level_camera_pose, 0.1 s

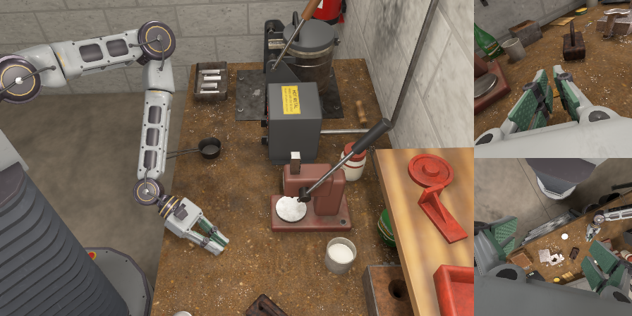R -490 351 344, 0 100 0, 72 0 69, 112. L -106 933 493, 78 41 -48, -52 -2 -85, 13. Camera 1018, -5 76 65, 100 6 0
R377588336500600500572500569112 L473733373578541452448498415013

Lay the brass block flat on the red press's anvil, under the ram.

R378588336500600500572500569112 L486730383586541470468498405007
